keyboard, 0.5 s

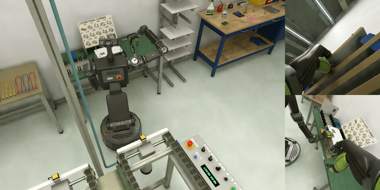R -110 1276 1931, -1 100 1, -97 -1 24, 51, tips 15 14 124, 21 79 125, 4 79 125, -13 80 122, -27 81 109. L -396 1457 2028, -45 -22 87, -21 97 14, 5, tips 15 -35 124, 20 -56 126, 3 -54 126, -13 -53 122, -27 -55 108. Base. Camera 2442, -1 73 68, 100 1 0

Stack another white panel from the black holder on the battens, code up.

R> x1 L> f4 s1 k13 l6 z10 thumb -1 44 20 index 2 -33 15 middle -2 -20 7 ring -1 -11 3 little -2 -7 1
